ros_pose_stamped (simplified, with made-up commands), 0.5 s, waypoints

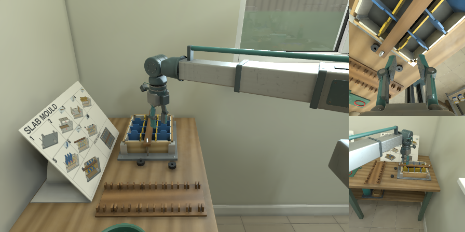R 455 692 141, 0 0 -100, 71 -71 0, 43. Base. Camera -334 623 567, 89 1 -45, 1 -100 1
pose: {position: {x: 0.4551, y: 0.6923, z: 0.1405}, orientation: {x: -0.924, y: -0.382, z: -0.002, w: 0.001}}
gripper: {position: 0.0425}
base: {forward: 0.0000, left: 0.0000, turn_left: 0.000}

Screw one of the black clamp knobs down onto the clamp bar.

pose: {position: {x: 0.3507, y: 0.6379, z: 0.1196}, orientation: {x: -0.674, y: -0.738, z: 0.002, w: 0.001}}
base: {forward: -0.0001, left: 0.0000, turn_left: 0.000}
